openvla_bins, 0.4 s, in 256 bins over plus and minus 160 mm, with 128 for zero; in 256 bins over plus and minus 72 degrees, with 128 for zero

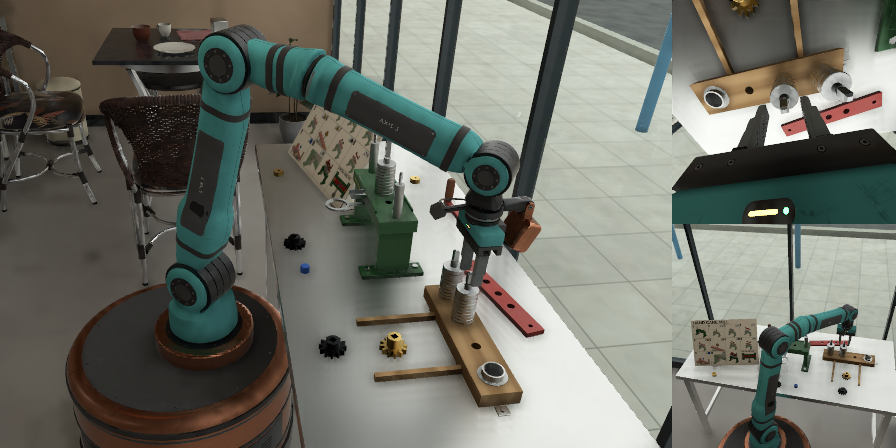R 265 94 1181, -5 86 51, -19 -51 84, 45. Base. Camera 810, 5 -86 -50

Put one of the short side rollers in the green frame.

128 132 130 128 128 128 104 128 128 128
